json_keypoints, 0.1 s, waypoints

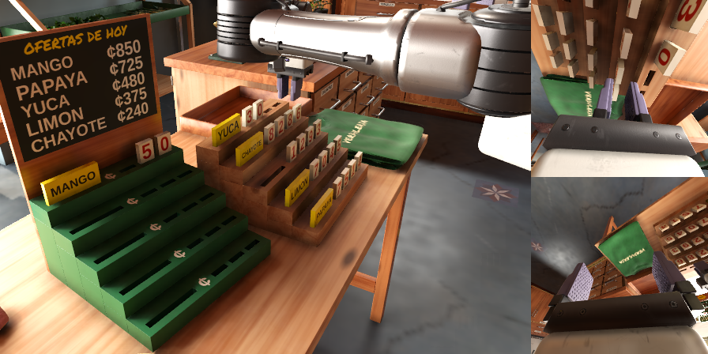R 359 -269 429, 0 0 -100, 0 100 0, 94. L 599 53 218, 0 0 -100, 92 40 0, 22. Camera -179 747 573, 68 -54 -49, -62 -78 1
{"right": {"points": [359.2, -269.0, 548.6, 359.2, -326.1, 428.6, 359.2, -212.1, 428.6]}, "left": {"points": [598.6, 52.1, 337.9, 618.1, 61.0, 218.0, 579.7, 44.4, 217.8]}}

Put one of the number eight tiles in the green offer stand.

{"right": {"points": [359.0, -269.5, 548.6, 359.1, -326.5, 428.7, 359.0, -212.5, 428.6]}, "left": {"points": [598.4, 52.3, 327.9, 618.1, 61.2, 208.0, 579.6, 44.6, 207.8]}}
